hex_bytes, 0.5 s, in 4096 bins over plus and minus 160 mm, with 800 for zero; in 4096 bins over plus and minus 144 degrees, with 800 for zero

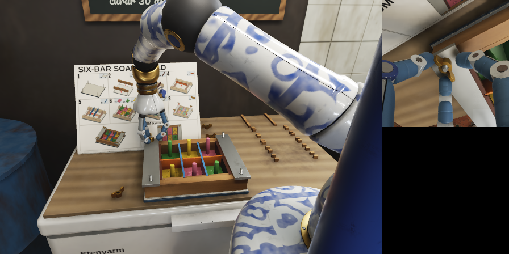R -124 395 695, 0 100 0, 62 0 -79, 30, tips 0 -23 147, 20 11 147, -19 11 146. Base. Camera 1336, 0 46 89, 100 -1 0

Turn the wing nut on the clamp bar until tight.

80880D6F480180075FCDF80081A7FE7F07F97FB800800800800800800
